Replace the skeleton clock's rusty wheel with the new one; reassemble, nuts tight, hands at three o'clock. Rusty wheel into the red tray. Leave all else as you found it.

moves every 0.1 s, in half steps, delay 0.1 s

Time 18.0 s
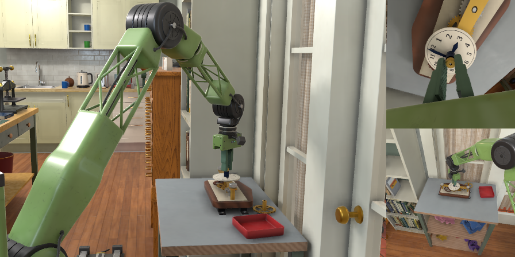C510 R533610640500600500437500422015e474483562

R500498500500420500500
R500498500500420500500
R500498500500422500500
R500498500500422500500
R500498500500420500500
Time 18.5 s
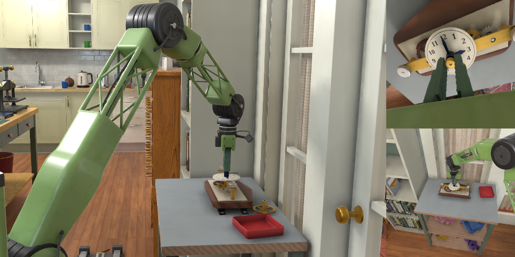C510 R533610640500600500508500400015e474483562

R500500500500420500500
R500500500500420500500
R500500500500442500500
R500500500500476500500
R500500500500494500500
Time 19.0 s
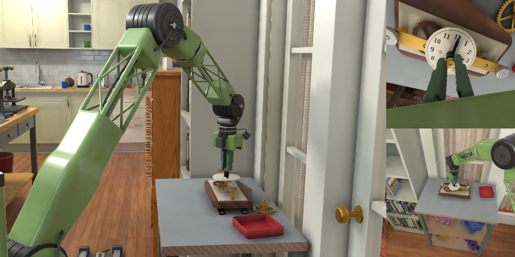C510 R533610640500600500566500425015e474483562

hold
R500500500500500500510
R500500500500510500507
R498498499500526500500
R498498499500546500500
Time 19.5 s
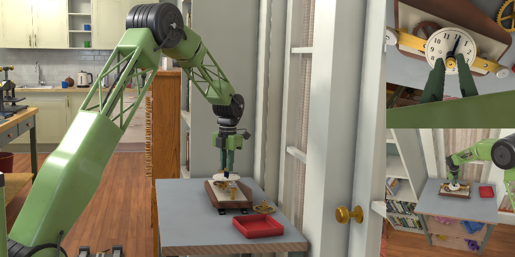C510 R533610640500600500563500422023e474483562

R500500500500566500500
R502502501500576500500
R500500500500578500500
R500500500500578500500
R500500500500580500500
